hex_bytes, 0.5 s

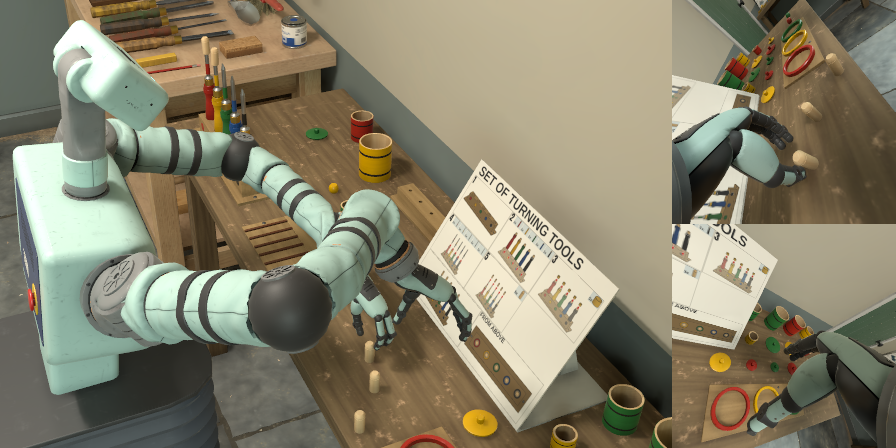R 139 881 977, 0 100 0, 97 0 -26, 81, tips 13 -10 103, 18 89 104, 3 90 105. L 60 1088 1175, -1 100 0, -75 0 67, 32, tips 12 -17 105, 20 -62 106, 5 -62 105. Base. Camera 1146, 0 58 81, 100 0 0

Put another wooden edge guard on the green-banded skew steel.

8008008008008008000008008008008008008008008008007FB7FD93A80080080099D800800800800800800800800800800800800
